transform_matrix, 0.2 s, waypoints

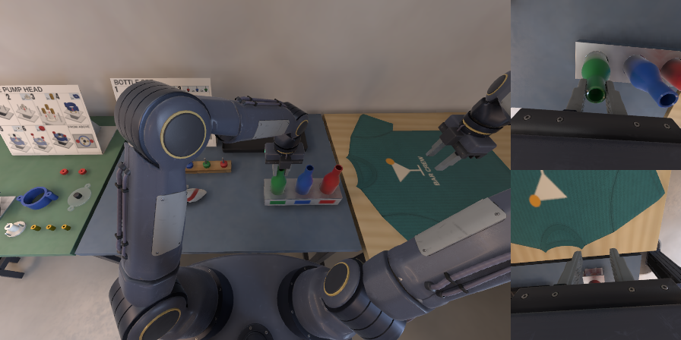R 402 -530 272, 0 0 -100, -100 0 0, 42. L 424 -87 178, -1 0 -100, 1 -100 0, 27. Base. Head 0 55. Camera 45 -2 733, 57 0 -82, 0 -100 0
right matrix: 0.002 -1.000 -0.003 0.402 -1.000 -0.002 0.001 -0.530 -0.001 0.003 -1.000 0.272; gripper: 0.042
left matrix: 1.000 0.010 -0.006 0.424 0.010 -1.000 0.003 -0.087 -0.005 -0.003 -1.000 0.178; gripper: 0.027
base: 0.000 0.000 0.000
head: -0.001 0.961

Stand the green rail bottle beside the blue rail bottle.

right matrix: 0.002 -1.000 -0.003 0.402 -1.000 -0.002 0.000 -0.530 0.000 0.003 -1.000 0.272
left matrix: 1.000 0.010 0.003 0.424 0.010 -1.000 0.004 -0.087 0.003 -0.004 -1.000 0.177; gripper: 0.048
head: 0.001 0.960
